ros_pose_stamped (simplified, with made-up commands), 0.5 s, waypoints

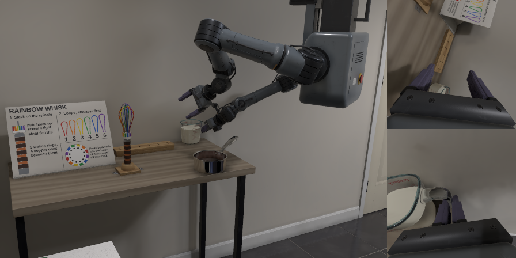R 691 -165 57, 79 -20 -57, -24 -97 1, 11. L 579 182 254, 82 8 -57, 58 -15 80, 80. Base. Camera -384 1576 617, 53 -81 -26, -83 -55 2
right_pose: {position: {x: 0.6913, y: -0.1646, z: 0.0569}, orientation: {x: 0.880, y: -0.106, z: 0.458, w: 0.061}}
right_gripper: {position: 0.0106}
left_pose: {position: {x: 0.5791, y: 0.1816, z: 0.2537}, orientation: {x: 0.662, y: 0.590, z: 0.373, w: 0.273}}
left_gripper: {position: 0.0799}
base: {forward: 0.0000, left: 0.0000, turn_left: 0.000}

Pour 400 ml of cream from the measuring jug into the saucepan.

right_pose: {position: {x: 0.6785, y: -0.1563, z: 0.0749}, orientation: {x: 0.880, y: -0.109, z: 0.458, w: 0.055}}
right_gripper: {position: 0.0003}
left_pose: {position: {x: 0.5791, y: 0.1815, z: 0.2549}, orientation: {x: 0.662, y: 0.590, z: 0.373, w: 0.273}}
base: {forward: 0.0002, left: 0.0003, turn_left: 0.000}
